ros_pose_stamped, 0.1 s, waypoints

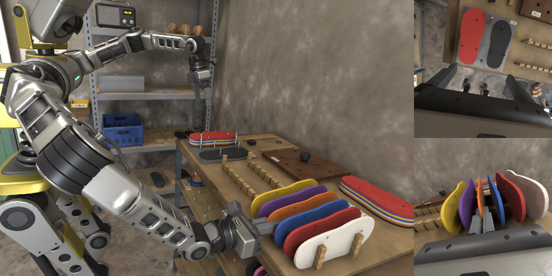R 582 -461 50, 100 7 -2, 7 -100 0, 3. L 550 69 241, 21 1 -98, 7 -100 0, 110. Base. Camera 249 -863 439, 31 88 -35, 95 -31 7
right_pose: {position: {x: 0.5821, y: -0.4611, z: 0.0496}, orientation: {x: -0.714, y: -0.024, z: -0.699, w: 0.022}}
right_gripper: {position: 0.0034}
left_pose: {position: {x: 0.5501, y: 0.0689, z: 0.2407}, orientation: {x: -0.994, y: -0.034, z: -0.104, w: 0.004}}
left_gripper: {position: 0.1100}
base: {forward: 0.0000, left: 0.0000, turn_left: 0.000}

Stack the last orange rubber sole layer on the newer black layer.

right_pose: {position: {x: 0.5823, y: -0.4617, z: 0.0837}, orientation: {x: -0.714, y: -0.024, z: -0.699, w: 0.022}}
right_gripper: {position: 0.0001}
left_pose: {position: {x: 0.5502, y: 0.0684, z: 0.2406}, orientation: {x: -0.995, y: -0.031, z: -0.099, w: 0.004}}
base: {forward: -0.0001, left: 0.0000, turn_left: 0.000}
